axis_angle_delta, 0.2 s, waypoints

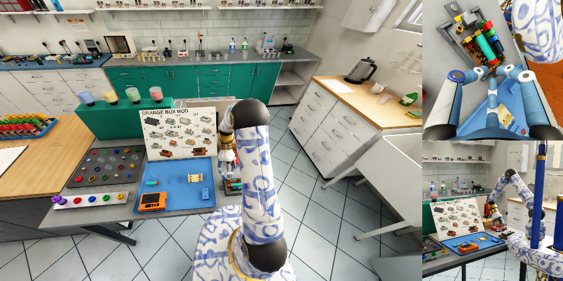R 368 26 57, -61 0 -79, -40 86 30, 17, tips 0 -17 146, 14 8 146, -14 8 147. Base. Camera 19 144 717, 68 -6 -73, -9 -100 0

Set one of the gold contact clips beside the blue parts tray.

position: -1.1 0.1 -0.9; rotation: 0.69 0.42 -0.59 0.3; gripper: 1.8; thumb: 0.0 0.0 0.0; index: 0.0 0.0 0.0; middle: 0.0 0.0 0.0
base: 0.0 0.0 0.0
